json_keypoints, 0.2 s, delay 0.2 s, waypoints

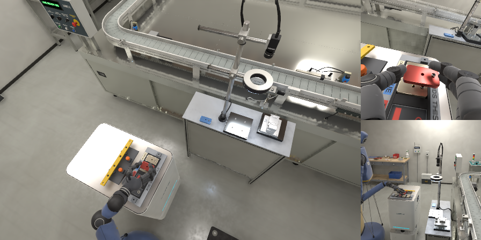R 641 -147 38, 86 -27 -44, -24 -96 13, 60, tips 0 -44 176, 15 27 175, -15 51 178. Base. Camera 362 -465 1111, 49 12 -86, 13 -99 -7
{"arm": {"points": [538.1, -114.9, 91.8, 650.1, -108.2, 33.4, 631.2, -185.7, 43.6], "thumb": [0.0, -43.7, 176.2], "index": [15.2, 27.1, 175.2], "middle": [-15.2, 51.4, 178.1]}, "base": [0.0, 0.0, 0.000]}

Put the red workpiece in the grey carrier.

{"arm": {"points": [473.0, -83.8, 66.5, 583.7, -83.0, 9.5, 568.4, -147.0, 17.5], "thumb": [0.0, -25.4, 172.4], "index": [15.2, 27.4, 175.1], "middle": [-15.2, 24.3, 174.1]}, "base": [0.1, -0.1, 0.000]}
